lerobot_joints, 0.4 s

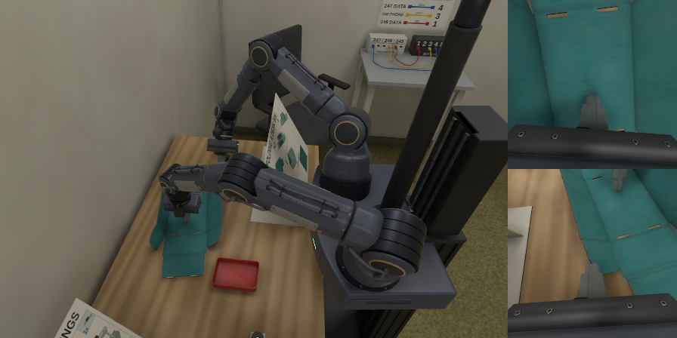R joints 25 52 -17 85 38 57 37, 469 -324 48, 9 62 -78, 99 -15 0, 0. L joints -24 86 3 46 -16 53 118, 573 -125 16, 0 -16 -99, -99 11 -2, 0. Torso joints 581. Base. Camera 349 607 904, 0 -74 -67, -100 1 0
{"right_j1.pos": 25.1, "right_j2.pos": 52.4, "right_j3.pos": -16.6, "right_j4.pos": 85.1, "right_j5.pos": 37.6, "right_j6.pos": 57.2, "right_j7.pos": 36.9, "right_grip.pos": 0, "left_j1.pos": -23.7, "left_j2.pos": 86.2, "left_j3.pos": 3.1, "left_j4.pos": 46.5, "left_j5.pos": -16.1, "left_j6.pos": 53.0, "left_j7.pos": 117.8, "left_grip.pos": 0, "t1.pos": 580.6, "forward.pos": 0.0, "left.pos": 0.0, "turn_left.pos": 0.0}

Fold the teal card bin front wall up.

{"right_j1.pos": 18.2, "right_j2.pos": 54.9, "right_j3.pos": -14.8, "right_j4.pos": 82.1, "right_j5.pos": 39.3, "right_j6.pos": 54.8, "right_j7.pos": 44.0, "right_grip.pos": 0, "left_j1.pos": -23.5, "left_j2.pos": 87.3, "left_j3.pos": 3.5, "left_j4.pos": 46.2, "left_j5.pos": -15.6, "left_j6.pos": 52.9, "left_j7.pos": 117.4, "left_grip.pos": 0, "t1.pos": 579.1, "forward.pos": 0.1, "left.pos": 0.0, "turn_left.pos": 0.0}
